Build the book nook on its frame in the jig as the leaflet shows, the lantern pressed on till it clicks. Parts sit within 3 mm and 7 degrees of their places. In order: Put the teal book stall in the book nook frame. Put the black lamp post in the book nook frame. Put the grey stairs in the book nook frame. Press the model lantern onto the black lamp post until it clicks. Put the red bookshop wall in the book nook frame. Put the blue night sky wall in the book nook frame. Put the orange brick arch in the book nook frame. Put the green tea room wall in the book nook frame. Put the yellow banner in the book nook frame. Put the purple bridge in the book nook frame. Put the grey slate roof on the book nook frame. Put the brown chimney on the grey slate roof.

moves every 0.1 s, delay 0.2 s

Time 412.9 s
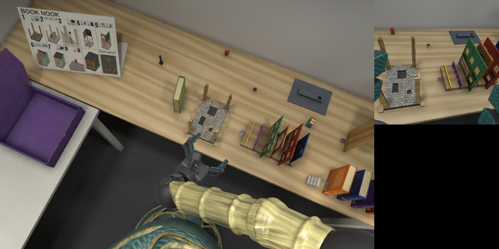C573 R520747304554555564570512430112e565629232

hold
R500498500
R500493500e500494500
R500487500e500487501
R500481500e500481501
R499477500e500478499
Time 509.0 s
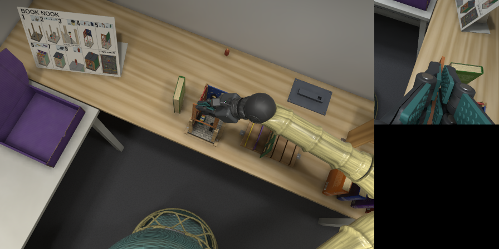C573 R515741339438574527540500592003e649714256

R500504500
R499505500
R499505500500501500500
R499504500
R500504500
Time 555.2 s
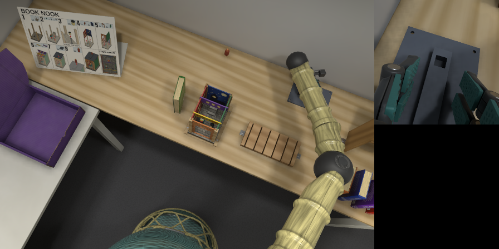C573 R647822388557578475460499408052e617742287

hold
R500500499
R499499499500500500460
R499500500500500500460
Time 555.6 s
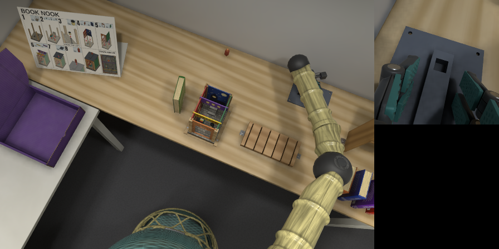C573 R649825387557578475460499408052e617743286

R499500500500500500460
R499500500500500500468
R500500500
hold
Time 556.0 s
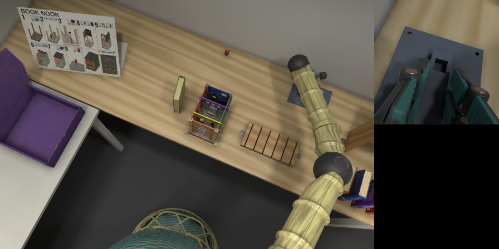C573 R649825387557578475460499408027e617743286

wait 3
R499497500
R498493500
R495485502
R491476504
R486465507e503489502
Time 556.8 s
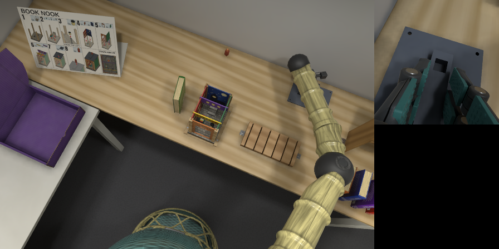C573 R648823387557579475460499408027e618742286

R481457509
R477452510500500500500
R474449511
R472447511500500500500
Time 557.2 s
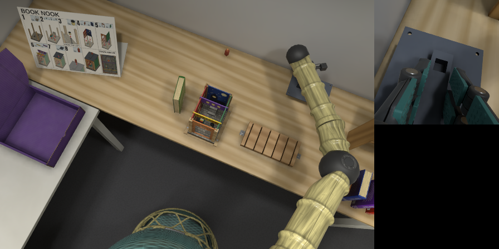C573 R642808390557579476461500408027e619737287

R470449509500498499500
R466456505500495499500
R461463500499491500500e506475500
R456472494499486500500e511464498
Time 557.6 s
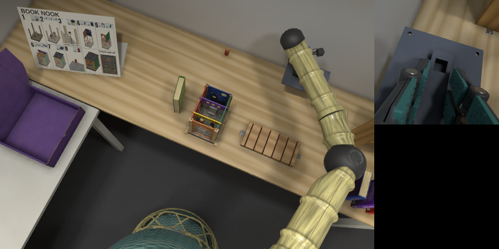C573 R627784394558578479465501406027e620726290

R452479488500482500500e515455494
R447487482500479501500e514456493
R444491478499476501500e513469490
R443494477498475501500
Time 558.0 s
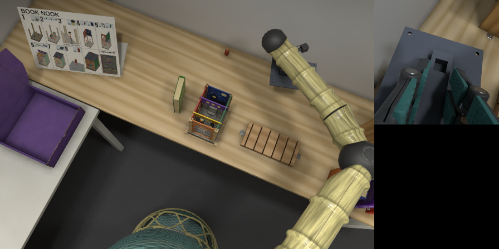C573 R610775391563578492486501401027e624714289

R443494477499475501500
R443495477499475501500
R441493477499474501500
R441493478499474500500
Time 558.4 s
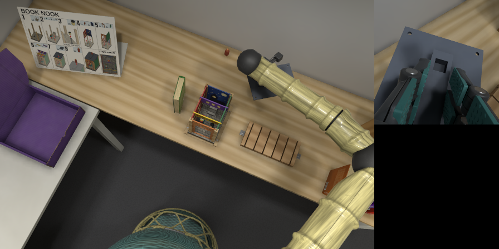C573 R586772382561578515523501403027e629704285

R442494478499474500500
R442495478499474501500e497497503
R441494477499474501500e496499504
R443495477500475501500e494498506
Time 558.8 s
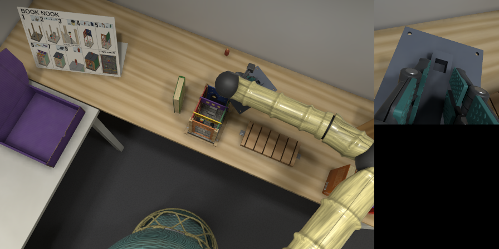C573 R558769371549578538562500421027e629700285

R445497479500476501500
R452502482500479500500
R462507485499482500500
R473511490499487501500
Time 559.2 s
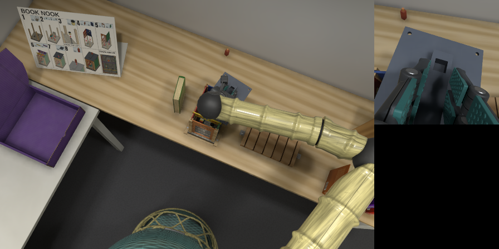C573 R535768362533578553585500447027e625699289

R482512493500492501500
R491510496500496500500
R496507499500498500500
R499504500
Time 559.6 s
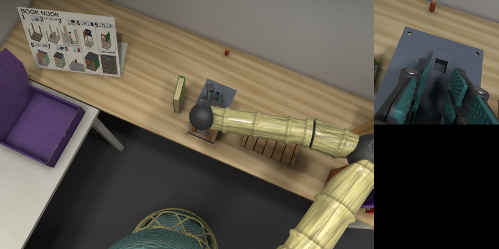C573 R527772359526579556591499459027e623701290

hold
R500500499
hold
hold
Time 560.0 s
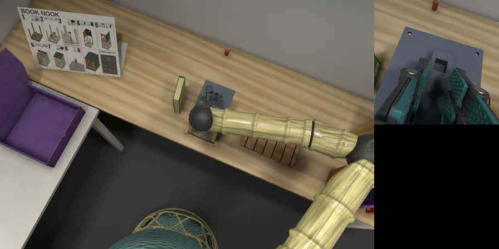C573 R527774359525579556592500460027e623701290

R499501499500501500500
R499503499
R499504499499501499500
R499503500
R499503500
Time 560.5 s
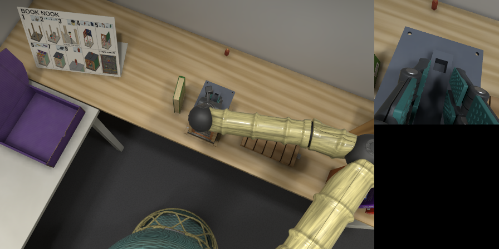C573 R526774359526579556591500459027e623702291

R499504500
R500504500
R500504500
R500504499
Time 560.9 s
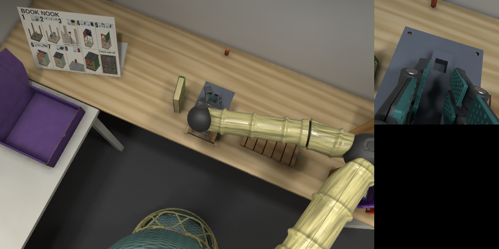C573 R526776359527579555591498458027e622702292

R499504499
hold
R500499500500500500500
hold
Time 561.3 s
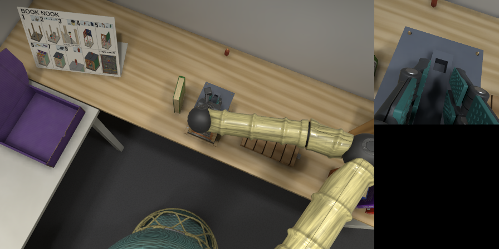C573 R526778359526579556591499458027e622703292

hold
hold
R499500500
hold
R499500500500500500511
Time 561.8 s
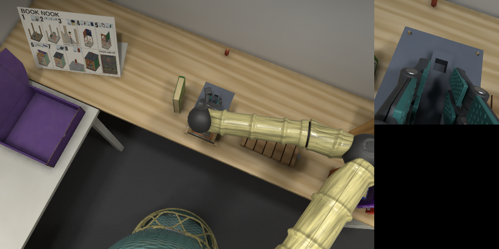C573 R526778359526579556591499458027e622703291

hold
hold
hold
hold
